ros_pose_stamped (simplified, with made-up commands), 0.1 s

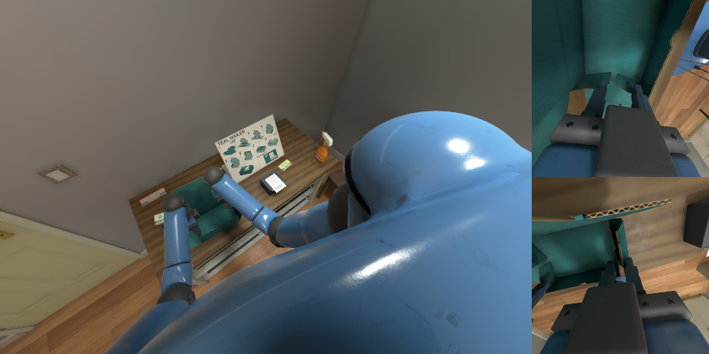R 493 -111 132, 0 -11 -99, -3 -99 11, 21. L 489 86 76, -6 1 -100, -100 4 6, 46. Base. Camera 83 -40 908, 45 -31 -84, -57 -82 0
right_pose: {position: {x: 0.4927, y: -0.1108, z: 0.1323}, orientation: {x: 0.998, y: -0.017, z: 0.001, w: 0.056}}
right_gripper: {position: 0.0206}
left_pose: {position: {x: 0.4889, y: 0.0864, z: 0.0760}, orientation: {x: 0.692, y: -0.721, z: -0.023, w: 0.019}}
left_gripper: {position: 0.0456}
base: {forward: 0.0000, left: 0.0000, turn_left: 0.000}

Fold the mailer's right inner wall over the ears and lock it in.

right_pose: {position: {x: 0.4950, y: -0.1248, z: 0.1356}, orientation: {x: 0.999, y: -0.018, z: 0.008, w: 0.037}}
right_gripper: {position: 0.0458}
left_pose: {position: {x: 0.4898, y: 0.0870, z: 0.0628}, orientation: {x: 0.693, y: -0.720, z: -0.019, w: 0.019}}
left_gripper: {position: 0.0459}
base: {forward: 0.0000, left: -0.0001, turn_left: -0.001}
